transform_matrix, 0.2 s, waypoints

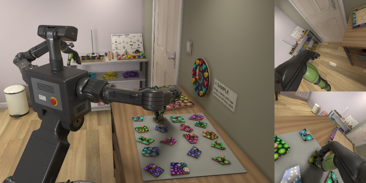R 360 -428 35, 0 0 -100, 50 86 0, 7, tips 16 35 124, 23 57 125, 7 58 125, -10 40 63, -21 39 57. L 412 269 234, 0 0 -100, -100 0 0, 96, tips 15 12 123, 21 -106 124, 4 -106 125, -13 -107 122, -28 -104 102. Base. Camera -800 -935 748, 80 45 -40, 49 -87 0
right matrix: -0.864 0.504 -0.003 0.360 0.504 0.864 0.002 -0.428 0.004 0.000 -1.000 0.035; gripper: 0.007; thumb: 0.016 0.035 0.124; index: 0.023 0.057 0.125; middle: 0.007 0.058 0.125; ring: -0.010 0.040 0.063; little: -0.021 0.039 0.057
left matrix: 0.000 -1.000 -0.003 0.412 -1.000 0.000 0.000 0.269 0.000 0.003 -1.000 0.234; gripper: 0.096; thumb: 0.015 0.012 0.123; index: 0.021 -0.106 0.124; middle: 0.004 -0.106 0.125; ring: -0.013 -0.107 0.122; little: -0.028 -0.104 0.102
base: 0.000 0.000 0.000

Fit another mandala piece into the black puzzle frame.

right matrix: -0.850 0.526 -0.004 0.365 0.526 0.850 0.003 -0.428 0.005 0.000 -1.000 0.054; gripper: 0.000; thumb: 0.015 0.039 0.124; index: 0.023 0.056 0.124; middle: 0.007 0.055 0.124; ring: -0.010 0.041 0.061; little: -0.021 0.040 0.055
left matrix: 0.000 -1.000 -0.002 0.412 -1.000 0.000 -0.002 0.269 0.002 0.002 -1.000 0.234
